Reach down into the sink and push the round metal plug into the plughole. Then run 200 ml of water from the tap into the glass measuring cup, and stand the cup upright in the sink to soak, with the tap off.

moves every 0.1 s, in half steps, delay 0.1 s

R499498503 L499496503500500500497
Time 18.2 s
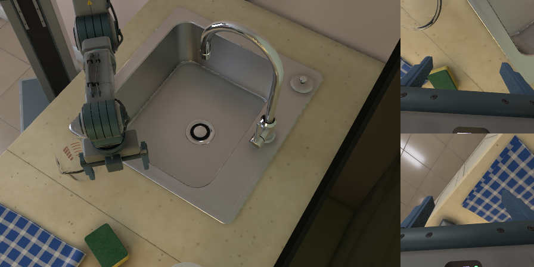C560 R338746346500600500598500520110e321725428 L455746370500600500598500520110e438725453

L514492501492498498500
L538484499479496495492
L567472497464492492500
L585458501454490491488
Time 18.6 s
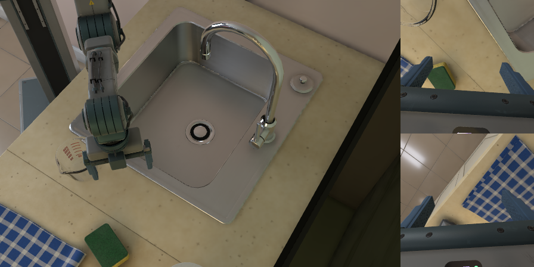C560 R338746346500600500598500520110e321725428 L459745370502600494598500522102e440726454

L591444505450490488500
L587436509452490488494
L584424516454492487500
L583410523455492484494
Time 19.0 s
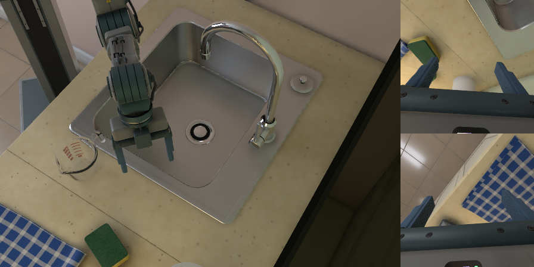C560 R338746346500600500598500520110e321725428 L474736370509594466596500527092e450732463

L585396531456492483500
L583388539461490483495
R499496503 L581386544467490486500
L580388550473488488495
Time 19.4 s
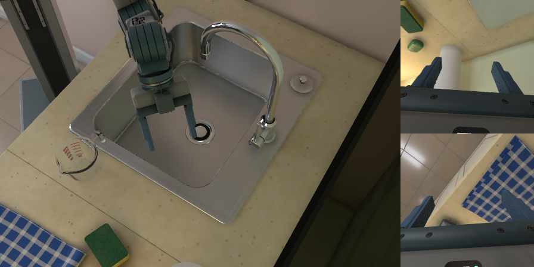C560 R338746346500600500598500520110e321725428 L488719375520581445595498533081e463734472

L578394551479488491500
L576404547486486492496
L574416544493486495500
L572430540496486497494
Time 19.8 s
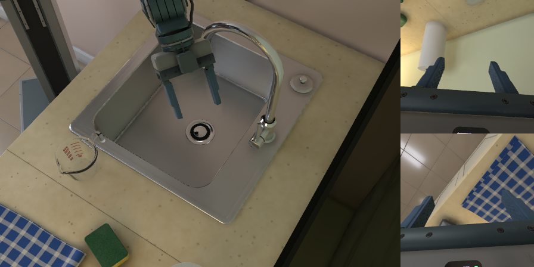C560 R338746346500600500598500520110e321725428 L502702384529573438592497540072e478728479

L581434540499484498500
L595438544503482501494
L613444548506478503500
L621454550510478506494
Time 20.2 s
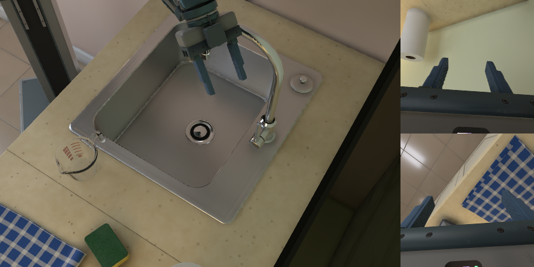C560 R338746346500600500598500520110e321725428 L517691390535573441588497548060e490720483

L628470551512478509500
L628486551514480513494
L626504552513482516500
L622520552514484517496
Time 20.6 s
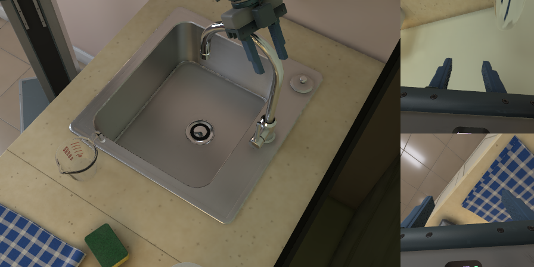C560 R338746346500600500598500520110e321725428 L539687399537579451581498559048e502708487

L617540555514486517500
L609556557515488519500
L598572558515490519500
L585586558513492520500
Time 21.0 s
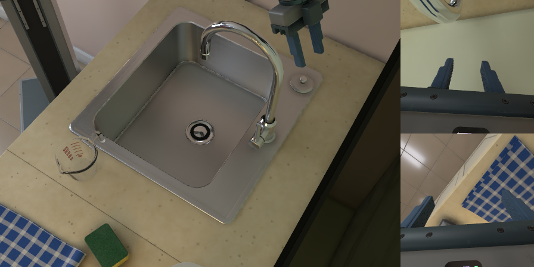C560 R338746346500600500598500520110e321725428 L559695407531587461576502565044e509701494

L570596562515492519500
L559604566514494517500
L547608570516494516500
L535614572516496516500
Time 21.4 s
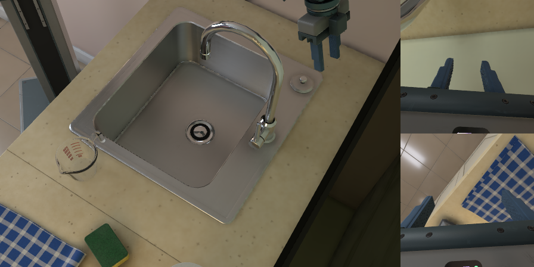C560 R338746346500600500598500520110e321725428 L572712418522593470573505568044e512699500

L524614576518496515500
L514616579518496515500
L505612584520496516500
L497612586520496516500
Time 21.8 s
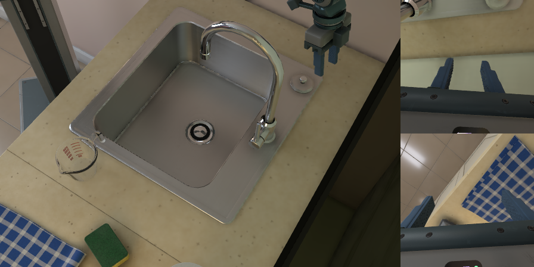C560 R338746346500600500598500520110e321725428 L576732430513597480571505571044e513702508

L490608590522498515500
L486606595524498514500
L483590589521498514500
L482572576517498511500
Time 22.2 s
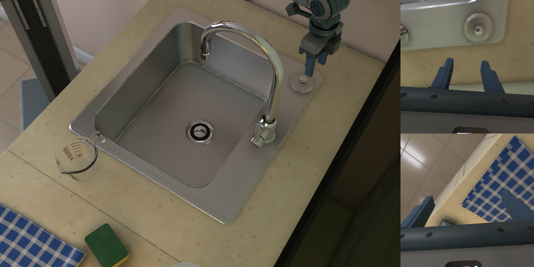C560 R338746346500600500598500520110e321725428 L575751445504600493569502572044e513705516

L487546551511498508500
L490522528
hold
hold
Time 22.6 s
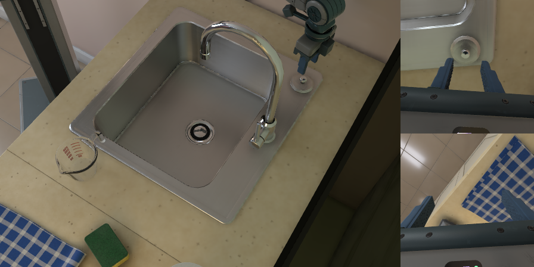C560 R338746346500600500598500520110e321725428 L574760454500600499569501573044e513707521

hold
hold
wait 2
L495494503
L495492503
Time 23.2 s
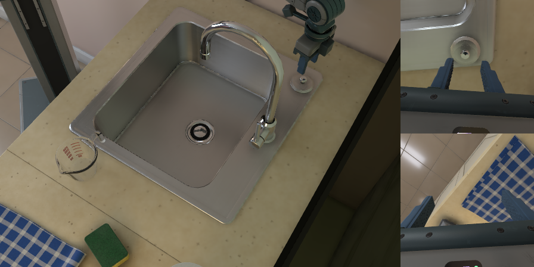C560 R338746346500600500598500520110e321725428 L574760454500600500569501573044e513707522

hold
L496494505
hold
hold
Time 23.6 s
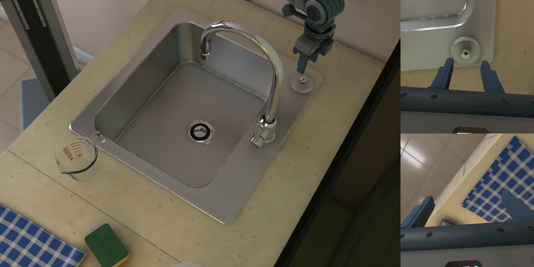C560 R338746346500600500598500520110e321725428 L573759454500600500569501573044e513707522

L499518498502500499496
L500542496502500499492
L499562494
L501566493
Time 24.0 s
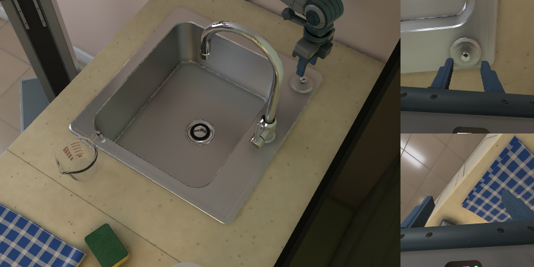C560 R338746346500600500598500520110e321725428 L573764453500600500569500573044e512709520

L500558496
L499546498
L496528502
hold
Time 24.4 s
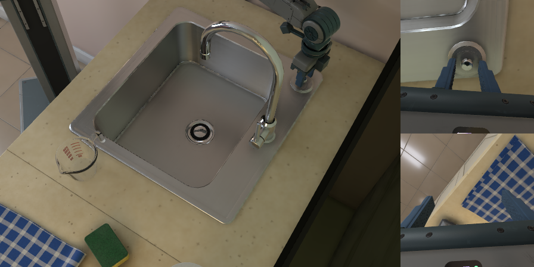C560 R338746346500600500598500520110e321725428 L574774452500600500569500573036e509712516

hold
hold
L496496502500500500464
hold
hold
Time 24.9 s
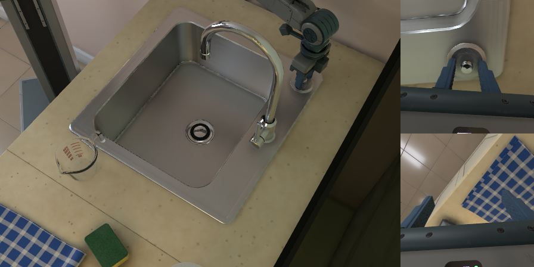C560 R338746346500600500598500520110e321725428 L574775452500600500569500573036e509713516

hold
hold
hold
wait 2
L487478498499500498500
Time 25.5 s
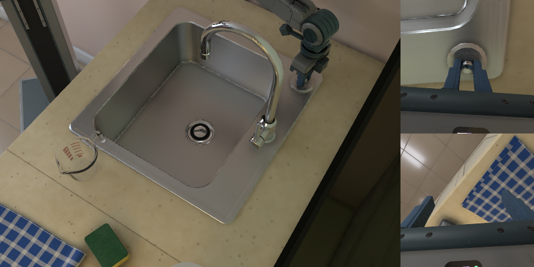C560 R338746346500600500598500520110e321725428 L574775452500600501569500573019e508713515

L471462493
L443450483
L416452476
L390458467498502501500
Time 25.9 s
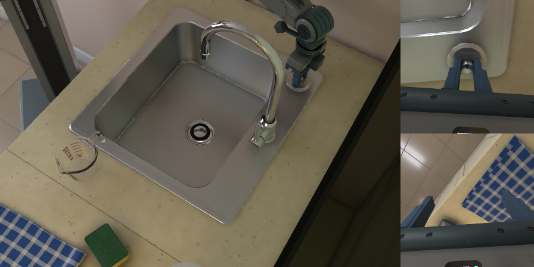C560 R338746346500600500598500520110e321725428 L568770450501600500569499573019e509713519

L376468465
L366484468
L366500476501502502500
L382518485
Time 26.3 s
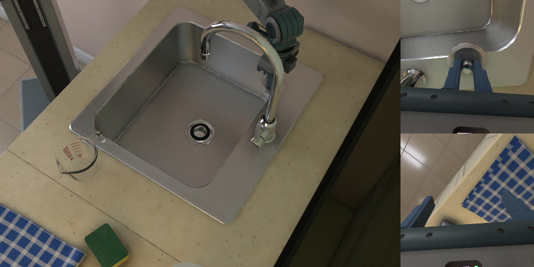C560 R338746346500600500598500520110e321725428 L548766444501600500569499572019e508716525

L405536497
L434564509
L455588518
L469608522
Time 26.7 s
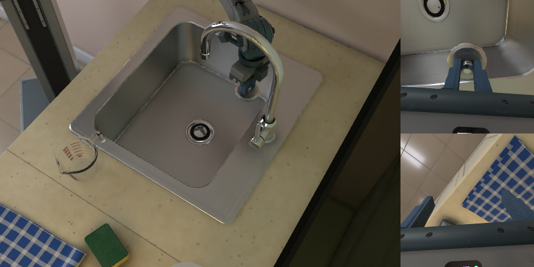C560 R338746346500600500598500520110e321725428 L533773443501600500570500572019e503723528

L475616521
L471604514500498500500
L463588504
L442576493499498498500
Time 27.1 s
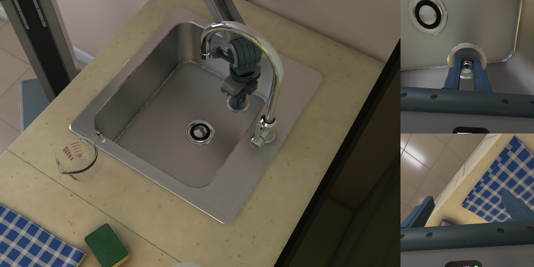C560 R338746346500600500598500520110e321725428 L529792446500600500569500572019e496731530

L418572483
L396562473
L388550466
L399534469
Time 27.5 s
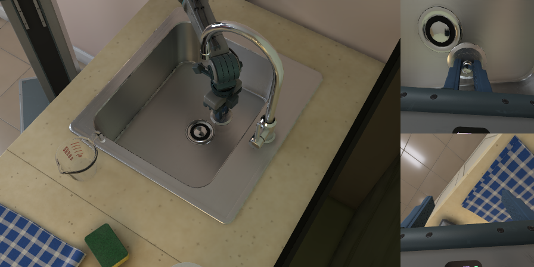C560 R338746346500600500598500520110e321725428 L515805443501600500569500572019e485740529

L418522475498498501500
L448510485
hold
hold
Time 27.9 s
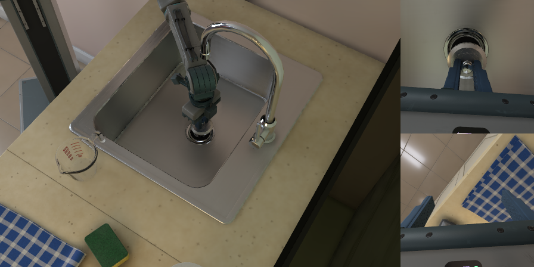C560 R338746346500600500598500520110e321725428 L502809439500600500568500573019e475748525

hold
L498496501
hold
hold
hold
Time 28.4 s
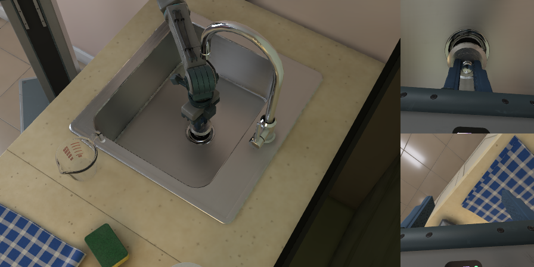C560 R338746346500600500598500520110e321725428 L502809438500600499568500573019e474748525

L498496501
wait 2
L498516501
L496534502
L497546504
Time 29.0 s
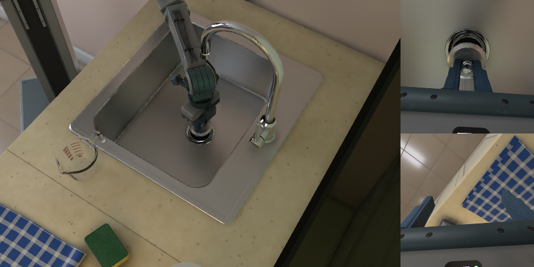C560 R338746346500600500598500520110e321725428 L502811438500600499568500573019e474748525

L497544504
L499534503
L498526501
L498514501
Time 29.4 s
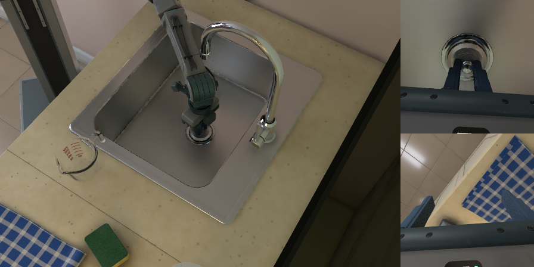C560 R338746346500600500598500520110e321725428 L502818438500600499568500573019e471749524

hold
hold
hold
hold
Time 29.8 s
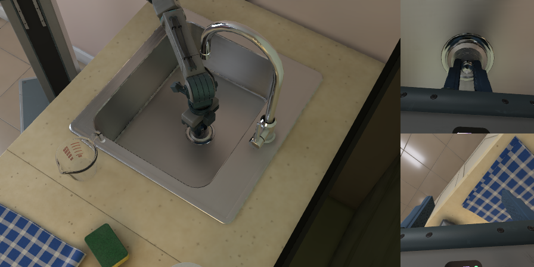C560 R338746346500600500598500520110e321725428 L502818438500600499568500573019e471749523

L499502503
L499498503500500500521
hold
L499496503
hold
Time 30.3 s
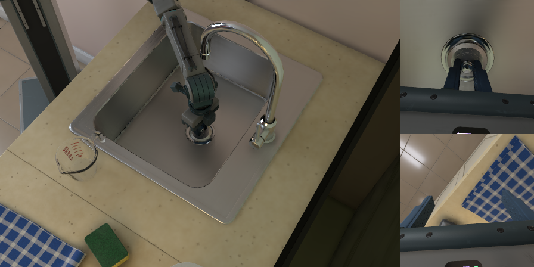C560 R338746346500600500598500520110e321725428 L502818438500600499568500573019e471750523

hold
hold
hold
hold
